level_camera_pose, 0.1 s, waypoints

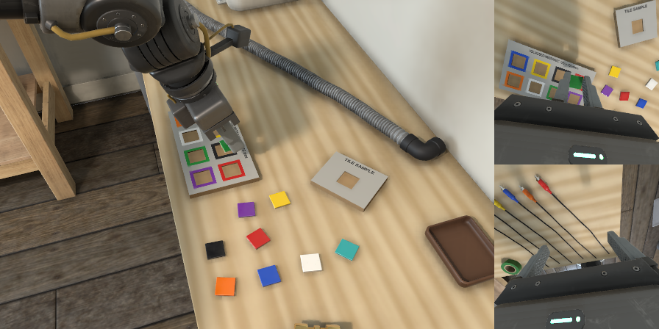R 171 412 -143, 0 100 0, 28 0 -96, 110. L -46 462 472, 32 94 14, 41 0 -91, 24. Camera 526, -4 74 67, 100 5 0
R543603214500600500528500404110 L488616368532594514541500409024

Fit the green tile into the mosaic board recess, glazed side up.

L476618371533594510530500404015
